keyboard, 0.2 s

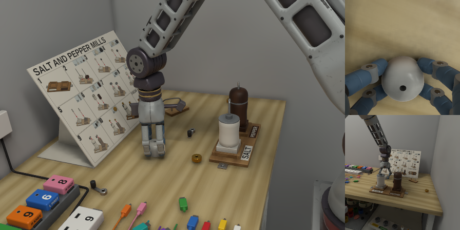R -76 508 844, 1 100 0, 0 0 -100, 35, tips 19 -25 146, 18 26 146, -18 26 146, -18 -25 146. Base. Camera 1376, -2 44 90, 100 6 0

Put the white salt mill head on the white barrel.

> d2 r18 j1 x15 index 0 1 1
